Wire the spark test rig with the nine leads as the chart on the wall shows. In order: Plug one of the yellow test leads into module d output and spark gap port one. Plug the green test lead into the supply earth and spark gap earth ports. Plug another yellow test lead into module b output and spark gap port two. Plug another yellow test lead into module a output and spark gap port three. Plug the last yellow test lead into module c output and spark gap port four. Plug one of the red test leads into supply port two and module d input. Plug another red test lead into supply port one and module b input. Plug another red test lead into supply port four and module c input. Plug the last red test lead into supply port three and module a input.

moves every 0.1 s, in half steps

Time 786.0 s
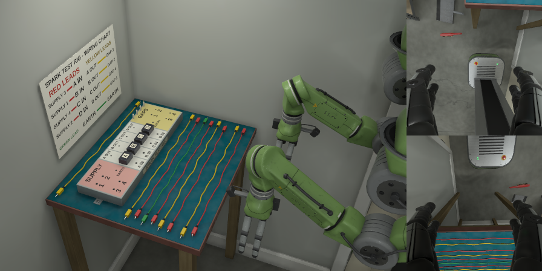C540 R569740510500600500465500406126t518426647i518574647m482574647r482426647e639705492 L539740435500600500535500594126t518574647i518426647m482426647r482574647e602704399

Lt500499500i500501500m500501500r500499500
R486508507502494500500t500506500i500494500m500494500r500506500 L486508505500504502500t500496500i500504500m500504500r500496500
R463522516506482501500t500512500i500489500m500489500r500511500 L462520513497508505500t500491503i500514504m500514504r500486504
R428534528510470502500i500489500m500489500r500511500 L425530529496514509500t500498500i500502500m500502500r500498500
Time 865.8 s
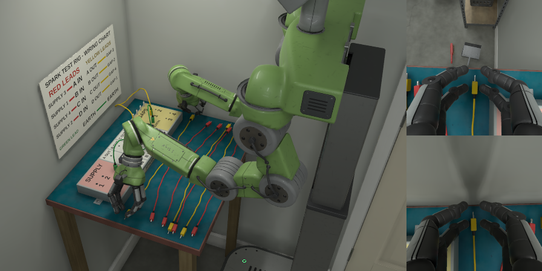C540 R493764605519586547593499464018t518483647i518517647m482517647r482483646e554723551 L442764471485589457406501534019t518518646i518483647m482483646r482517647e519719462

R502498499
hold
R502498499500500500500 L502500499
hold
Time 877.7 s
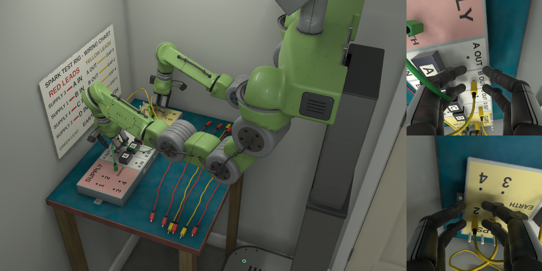C540 R460759601486599509481506402024t518480647i518520647m482521647r482477647e537714562 L424758541506597522415494553025t518521646i518479647m482476647r482524647e485706486

R498484500493502496500r500503499 L504486501487498501500m500502500r500497499
R494482501491502494500 L503482503483498502500
R494484501491502494500 L503484505483498502500m500502500
R496486501493504494500m500499500 L503486503485498501500
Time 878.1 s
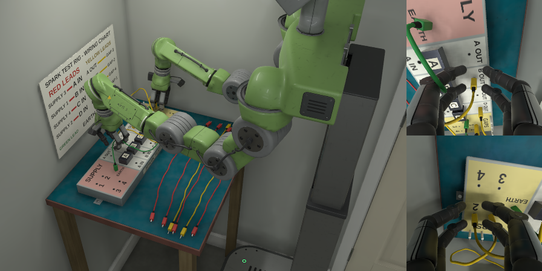C540 R459756602490599504480502402024t518480647i518520647m482522647r482479646e533710565 L424755542505599511415499552026t518521646i518479647m482478647r482521647e484701490

R498490500495502497500 L504490501492498500500
hold
R503496497m500499500
Rm500499500
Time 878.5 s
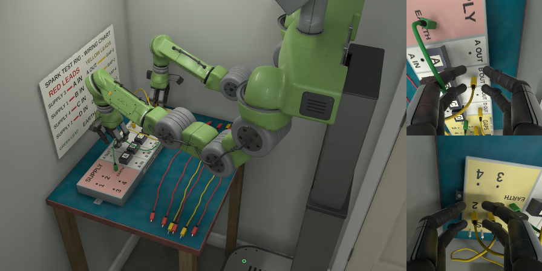C540 R459755602491600501479500402024t518480647i518520647m482521647r482480646e532708566 L424754542505600508414501551026t518521646i518479647m482479647r482521647e483699492

Rm500499500
hold
Lm500513497r500488497
Lm500515495r500485495
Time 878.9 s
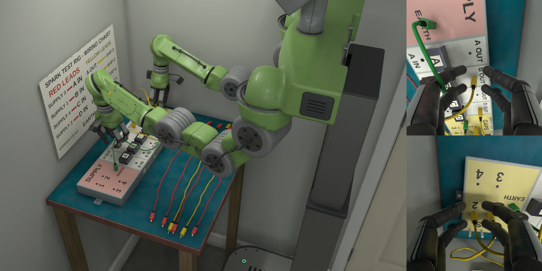C540 R459755602491600501479500402024t518480647i518520647m482520647r482480646e532708566 L424754542505600508414501551026t518521646i518479647m482481646r482519646e483699492

Lm500515494r500485494
Lm500515493r500485493
Lm500514493r500486493
Lm500514493r500486493
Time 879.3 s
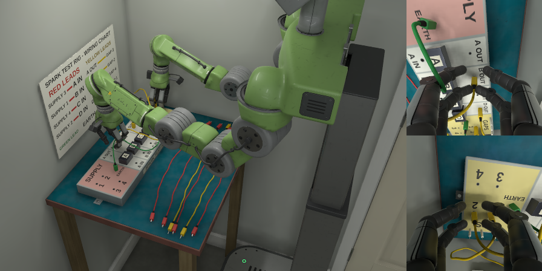C540 R459755602491600501479500402024t518480647i518520647m482520647r482480646e532708566 L424754542505600508414501551026t518521646i518479647m482491643r482509643e483699492

hold
hold
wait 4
L503496497
hold
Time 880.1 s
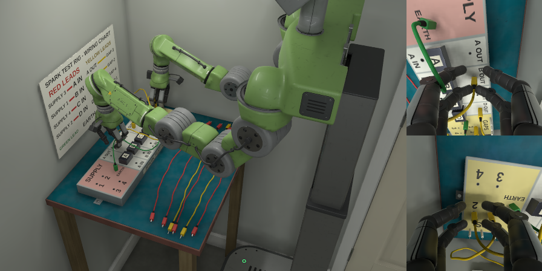C540 R459755602491600501479500402024t518480647i518520647m482520647r482480646e532708566 L424754542505600508414501551026t518521646i518479647m482491643r482509643e483699492

hold
Rm500491500r500508500
Rm500485495r500515495
Rm500485494r500515494
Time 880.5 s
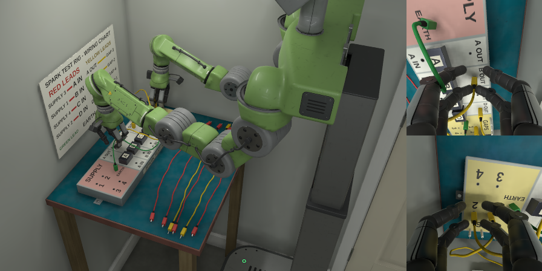C540 R459755602491600501479500402024t518480647i518520647m482515646r482485646e532708566 L424754542505600508414501551026t518521646i518479647m482492643r482509643e484699492

Rm500485494r500515494
Rm500486493r500514493
Rm500486493r500514493
hold
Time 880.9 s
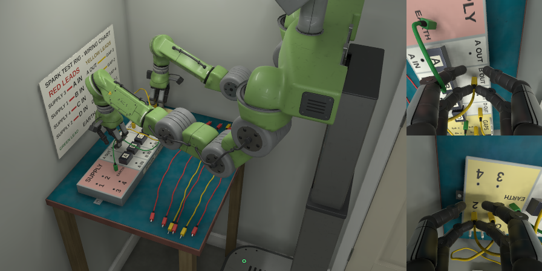C540 R459755602491600501479500402024t518480647i518520647m482509643r482491643e532708566 L424754542505600508414501551026t518521646i518479647m482492643r482509643e484699492

hold
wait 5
R503500497 L502500499
R504506499 L502504500
R505512497 L502510499
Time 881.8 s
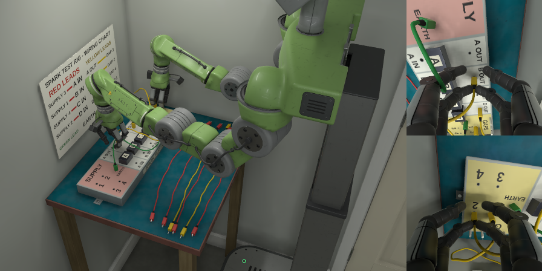C540 R459755602491600502479500402024t518480647i518520647m482509643r482491643e532708566 L424755542505600508414500551026t518521646i518479647m482492643r482509642e483699492

R507518498 L503516495
R507522498 L504520493
R507528498 L503526495
R507534498 L504532493
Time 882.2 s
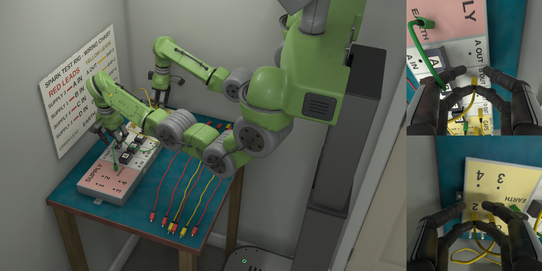C540 R460756601489599502479500402024t518480647i518520647m482509642r482491642e533709566 L424755542504599509414499551026t518521646i518479647m482492642r482509642e483700492

R508538500 L506536491
R504538499 L505534495
R499536496 L504534501
R501532494 L498528500
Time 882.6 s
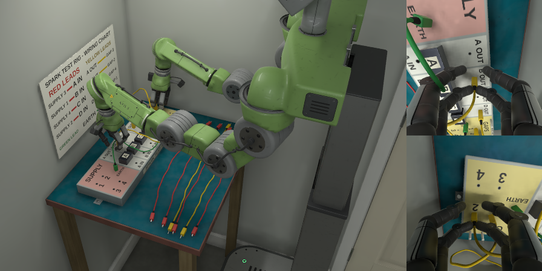C540 R459757602489599503479500402024t518480647i518520647m482509642r482490641e533710566 L424757543504599510414499551026t518521646i518479647m482492641r482510641e483701492

R508524492 L498522493
R505514495 L499512494
R502504500 L501500496
R500496500 L500492498
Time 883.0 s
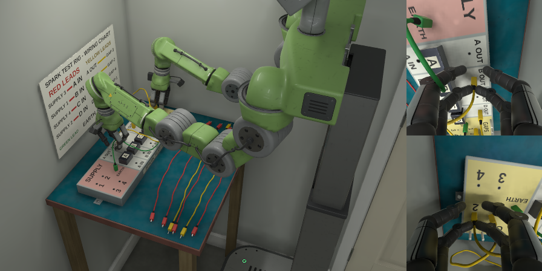C540 R459757602490600502479500402024t518480647i518520647m482509642r482491642e533709566 L424757543506599508414500551026t518521646i518479647m482491642r482509642e483700492

R500490500 L500486498
hold
L503492497
R505500497 L505500495m500515492
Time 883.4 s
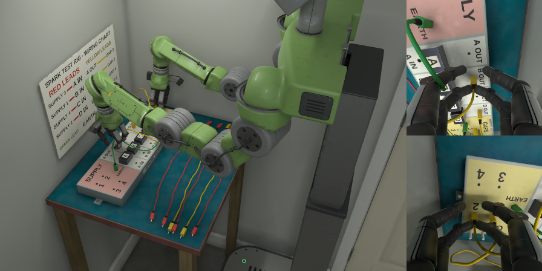C540 R459756602492600501479500402024t518480647i518520647m482509643r482491643e532708566 L424756543505600507414501551026t518521646i518479647m482491643r482508642e483700492

R505508495m500486493 L505506495
L503508495
R503508497
hold
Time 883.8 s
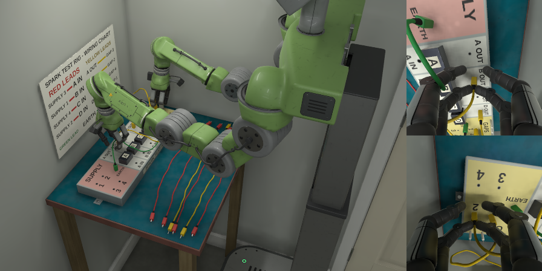C540 R459756602491600502479500402024t518480647i518520647m482509643r482491643e533709566 L424756542505600508414500551026t518521646i518479647m482491643r482508642e483700492

hold
Rt500501499i500498499m500506503r500494503 L503506497i500501499m500493503r500508504
R501506496t500505498i500492497m500500501r500500501 Lt500495498i500508497m500500501r500501502
R501504496t500510497i500486495m500494499r500506499 Lt500488496i500518494m500509498r500492498
R503502497t500508498 L502502499m500511496
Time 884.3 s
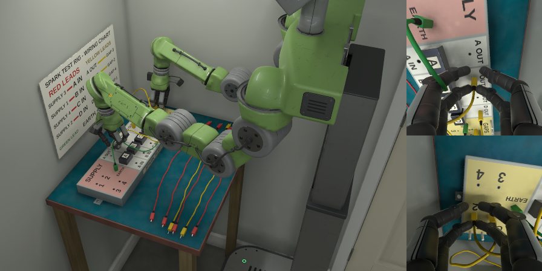C540 R459756602491600502479500402009t518486644i518511643m482510644r482490644e532709566 L424757542505600508414500551008t518513644i518490643m482490644r482510644e483700492

R503500497t500502500i500497500m500497500r500503500 L503498497t500497500i500505499m500505499r500495499
R503498497t500495503i500508504m500510503r500491503 L503498497t500506503i500490504m500491503r500510503
R503494497m500512503r500489504 L503494497i500488505m500487504r500512504
R503488497m500512503r500488504 L503486497t500505502m500486504r500513504
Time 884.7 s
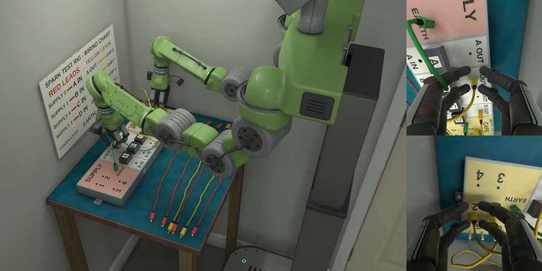C540 R459756602491600502479500402016t518484647i518515646m482517646r482483647e532708566 L424756542505600508414501551015t518516646i518485646m482483647r482517646e484700492

R503482497r500496501 L503478497m500495501r500505502
R505478497502498500500t500499500r500501499 L505472497m500501500r500499500
R507468498502496499500i500501500m500502500 L507460498m500503499
R509460496503492495500m500498499 L509446496
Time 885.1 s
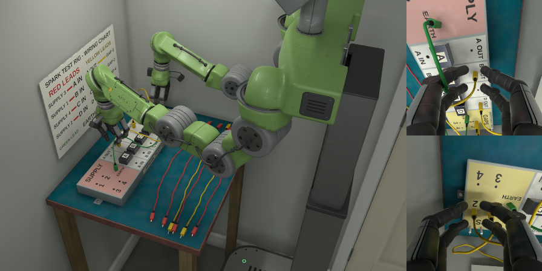C540 R460750601492600503481501402018t518483647i518517647m482522648r482482647e533706565 L425749542505600508414500551019t518518646i518483646m482482647r482519647e484697492

R516458494504486491500m500496499 L512440493
R524462493505482487500 L515444487498500501500e504488499
R532472493508476483500 L522458485i500499500
R541486491511468478500 L527472482496500501500
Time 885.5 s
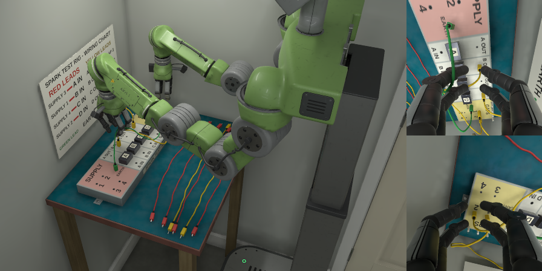C540 R466743601501600507497507400019t518482647i518517647m482518647r482482647e532702564 L428739540504600507414500551019t518518646i518482647m482482647r482518647e486694491

R547496491514464475500 L529484480494498501500
R549502491515464473500 L532490479493498502500
R550504489513462470500 L532494479493500502500
R548504489513462470500 L532494479494500501500
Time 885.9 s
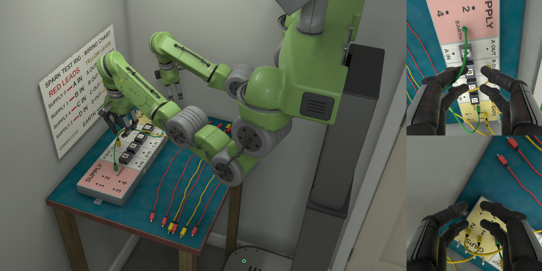C540 R476744600517596520526516405019t518482647i518517647m482518647r482482647e535703560 L435737536502600502414500550020t518518646i518482647m482482647r482518647e492695488

R548504489515462473500 L532494477494500501500
R548506489515462473500 L532494477493498502500e526492486
R550506489515462471500 L532494479493498502500
R548506489515462473500 L530494478
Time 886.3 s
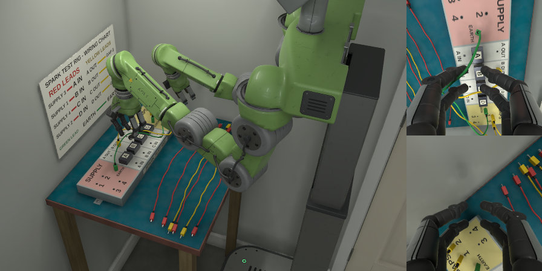C540 R487745598527589538555518418019t518482647i518517647m482518647r482482647e541707554 L441735532500600498413501550020t518518646i518482647m482482647r482518647e498694485

R544506488512466474500 L527496480496500501500
R535504490509472478500 L523496483496500501500
R526504494508480483500 L517496490496500501500
R517502496505488489500 L512498493
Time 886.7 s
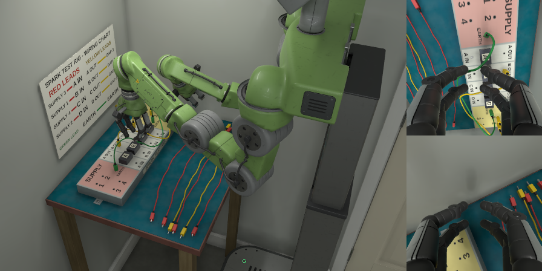C540 R493745597530582549572514432019t518482647i518518647m482518647r482482647e547713550 L445735529499600496413501549020t518518646i518482647m482482647r482518647e502694483

R509500496503494495500
L503500497498500500500
hold
L502498499
hold
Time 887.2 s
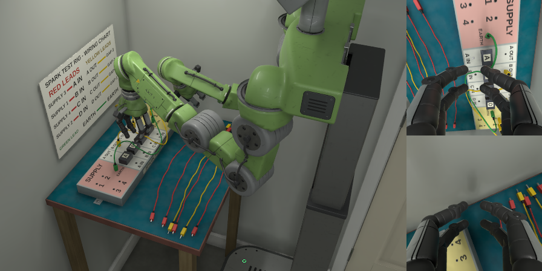C540 R494745597531581550573514433019t518482647i518517647m482518647r482482647e548714550 L446735528499600495413502549020t518518646i518482647m482482647r482518647e503694483

hold
R505502497500498500500 L503502488498498501500
R509504496500496498500 L504504474493498504500
R518508492503494495500 L504510456486498507500
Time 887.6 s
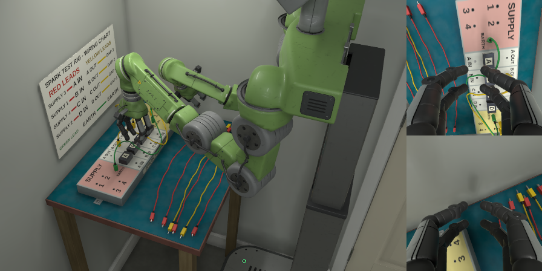C540 R495746597531580551574513434019t518482647i518517647m482518647r482482647e549714550 L446735525497600491413502549020t518518646i518482647m482482647r482518647e504694482

R525512490504492493500 L504514439481496510500
R532514487504490493500e529512489 L506518423476494513500
R534516486504488491500e536510488 L508520414472494514500
R534516486507486489500 L510522408470494515500
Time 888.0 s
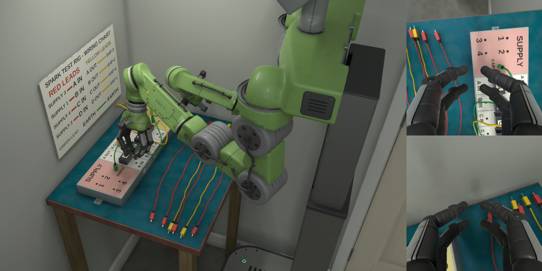C540 R502749594531576557580511441019t518482647i518517647m482518647r482482647e556717547 L447740508489596474411502545020t518518646i518482647m482482647r482518647e510699477

R534518486507486489500 L508524407470494515500
R534518486505486489500 L509524410470494515500
R536518486505486489500e541506491 L513528411468494515500
R534518486506486491500 L524530417470496513500
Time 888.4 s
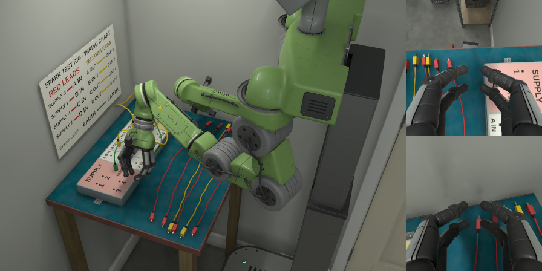C540 R509753592530572563587507451019t518482647i518518647m482518647r482482647e564721546 L449745488481586453409501541020t518518646i518482647m482482647r482518647e517708470

R534518486506488491500 L537532424472496514500
R534518486504488491500 L551536434474496512500
R534520488505488489500 L561540441475494510500
R529520489504488491500 L566542446477494511500
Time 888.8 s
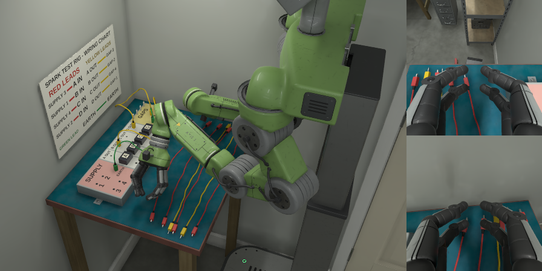C540 R516757590529567569591503459019t518482647i518518647m482518647r482482647e573723545 L461752475475575438407500537020t518518646i518482647m482482647r482518647e529716461

R525518490504490493500 L565542450479496509500
R518516492503494495500 L557540460482498508500
R514514495503496497500 L544534469486498505500
R507508498 L527524482491496502500
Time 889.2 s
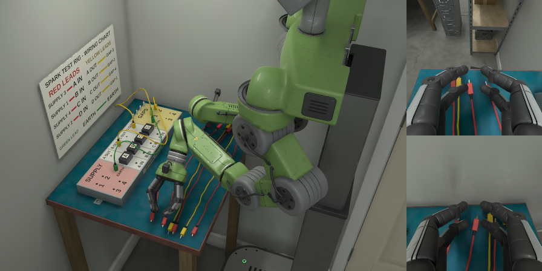C540 R519760588528564571593500464019t518482647i518518647m482518647r482482647e578724545 L472760467472566430407499536020t518518646i518482647m482482647r482518647e538718452

R505506497500498498500 L514516491496498501500
R502504499 L507508498
hold
hold
L500498498
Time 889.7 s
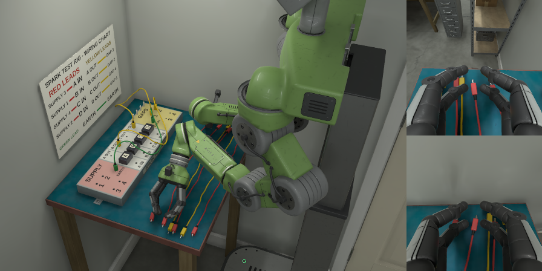C540 R519761588528564572593500464019t518482647i518517647m482518647r482482647e579725545 L473761466473565429407500536020t518518646i518482647m482482647r482518647e539718451

hold
hold
L502500500
R500500500 L502502500
Le497518503
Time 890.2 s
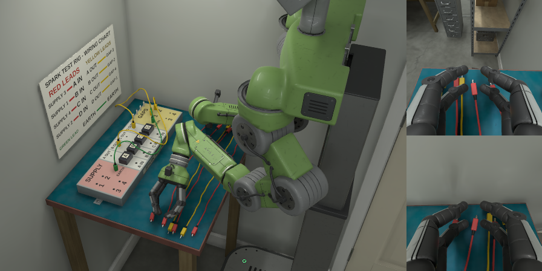C540 R519761588528564572593500464019t518482647i518518647m482518647r482482647e579725545 L473761466473565429407500536020t518518646i518482647m482482647r482518647e538718451

L500500500
Le497512503
hold
R500506500
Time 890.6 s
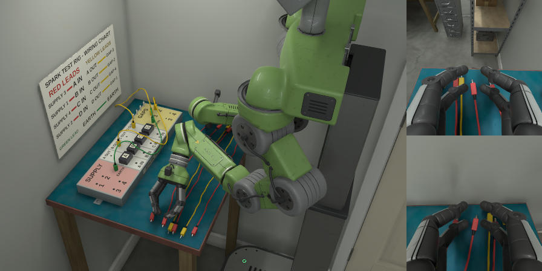C540 R519761588528564572593500464019t518482647i518517647m482518647r482482647e579725545 L473761467473565429407500536020t518518646i518482647m482482647r482518647e538720451

R494518499500500502500
R495524497 L500506502
R497520497 L496520507498498500500
R498512500 L496524509
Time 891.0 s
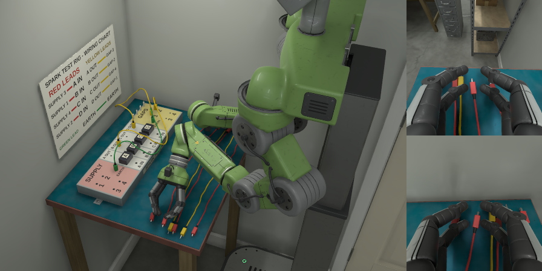C540 R518765588527564572593500464019t518482647i518518647m482518647r482482647e578726545 L472763467473564428406500535020t518518646i518482647m482482647r482518647e538721452

R491506502 L497518503
R484504506 L498510501
R475502508 L493506502
R469502511 L484504508
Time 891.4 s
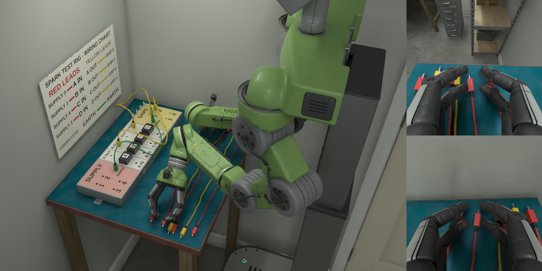C540 R515767589528564571593500464019t518482647i518518647m482518647r482482646e574727545 L471766468473564428406500535020t518518646i518482647m482482647r482518647e536722454

R464502512 L474504512e483500521
R464500514 L466504514m500501500
R464500514 L463502516
R472494512 L463502516
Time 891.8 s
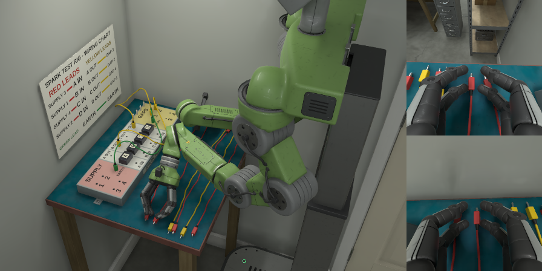C540 R507767592528564571593500464019t518482647i518518647m482518647r482483646e566728545 L464767471474564428406500535020t518518646i518482647m482482647r482514646e532723459

R486478505 L464502514
R515474497 L473494510r500504501
R546484490 L486480505r500507502
R571494486 L521474491r500504501
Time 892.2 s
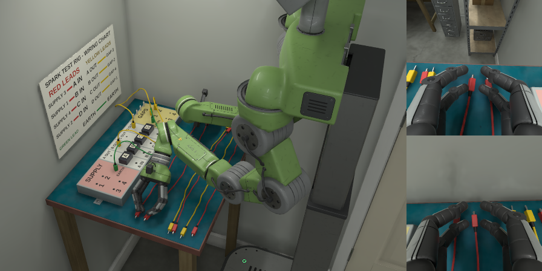C540 R509763592527565571593500464019t518482647i518517647m482518647r482483646e569727545 L458765473474564428406501535020t518518646i518482647m482482647r482517647e528723463

R582494485 L564482472r500501500
R584496485 L592492458
R579496486 L599496454e558480430
R558498489e551496500 L576496465r500499500e540484446
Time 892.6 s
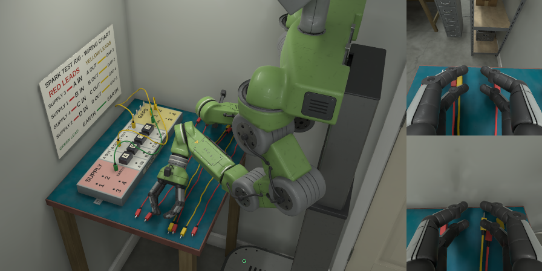C540 R524763590526565572594501465019t518482647i518518647m482518647r482483646e586724545 L472763468473565429406500535020t518518646i518482647m482483647r482518647e539719451

R526500494 L535498482
hold
hold
hold
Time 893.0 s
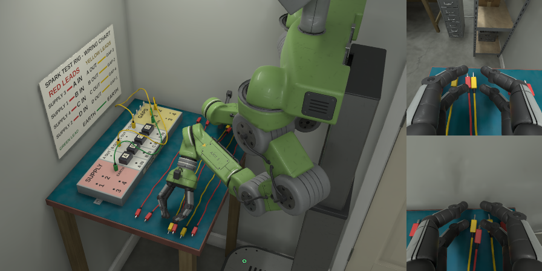C540 R529762589527564572593500464019t518482647i518518647m482518647r482483646e589724545 L479763464473564428406500535020t518518646i518482647m482483647r482518647e541718447

L502500499
R502500500 L502500500
R500502508 L496506507
R499504514500500498500 L488510516
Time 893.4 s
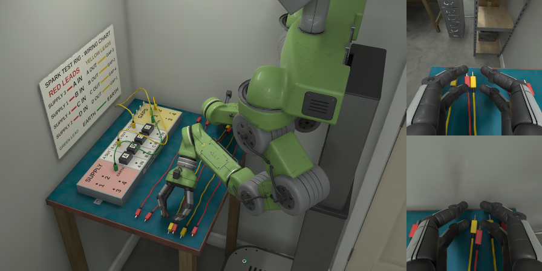C540 R529763589527565571593500464019t518482647i518518647m482518647r482483646e589725545 L479763465473564428406500535020t518518646i518482647m482483647r482518647e541719448

R499504512 L489510512
R499508504 L497510505
R500510500 L502510500
R502510499 L502510500
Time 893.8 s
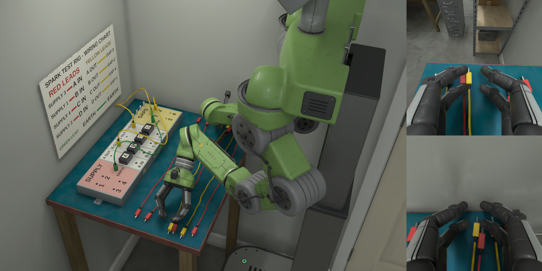C540 R529764591528564572593499464019t518482647i518518647m482518647r482483646e588726544 L477765467474564428406500535020t518518646i518482647m482483647r482518647e539720450

R502508499 L500508500
R498506500
R493504502 L496504501
R489502504 L491506502m500499500
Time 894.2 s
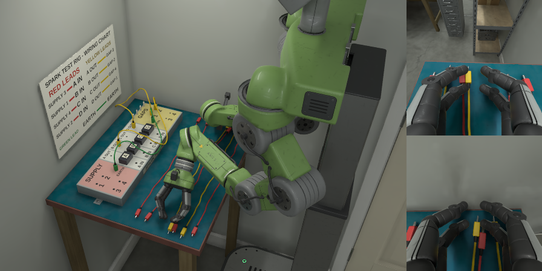C540 R528766591528564572593499464019t518482647i518518647m482518647r482483646e588726544 L477767467473564428406500535020t518518646i518482647m482483646r482518647e539721450

R484502506 L489506504
R480502506 L486504505
R476502505 L484502506e491500510
R474502504 L480500507e491496512
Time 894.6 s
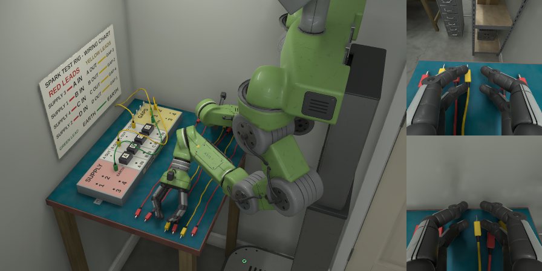C540 R524766592528564572593499464019t518482647i518518647m482518647r482483646e583727544 L474768468474564428406500535020t518518646i518482647m482481647r482518647e537722453

R475502502 L480500507m500501500e490498514
R477502501 L482500506
R485500501 L489498504m500502500
hold
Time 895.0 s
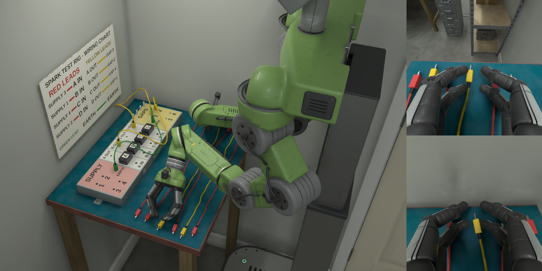C540 R519767593528564572593499464019t518482647i518518647m482518647r482483646e579728544 L470768469474564428406500535020t518518646i518482647m482482647r482518647e535722455

hold
hold
hold
hold
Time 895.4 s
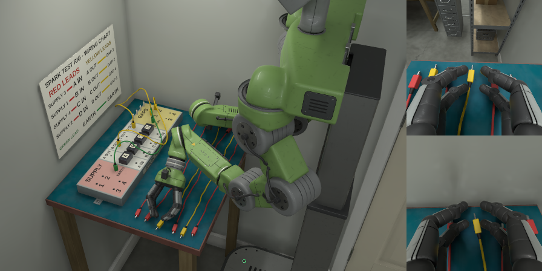C540 R519767593528564572593499464019t518482647i518518647m482518647r482483646e579728544 L470768469473564428406500535020t518518646i518482647m482483647r482518647e535722455

hold
R503500495 L506500493
R504500491 L510500486
R503500488 L507500481
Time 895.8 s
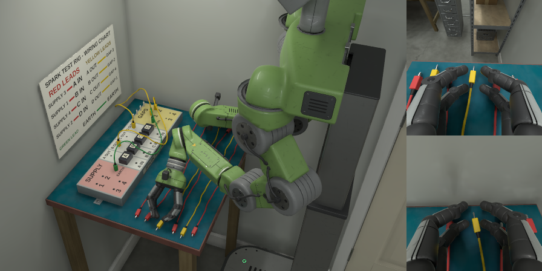C540 R520767592528564572593499464019t518482647i518518647m482518647r482483646e579728544 L471768468473564428406500535020t518518646i518482647m482483647r482518647e536722454

R501500488 L501500480
R498502489 L498500483m500499500
R498502493 L496500491
hold
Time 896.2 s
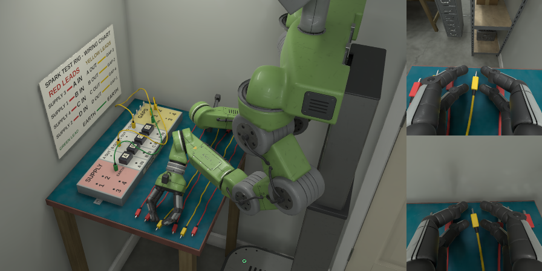C540 R519768590528564572593499464019t518482647i518518647m482518647r482483646e579728545 L470768465473564428406500535020t518518646i518482647m482483647r482517647e538723452

R502500499 L500500498
hold
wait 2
L500498498
hold
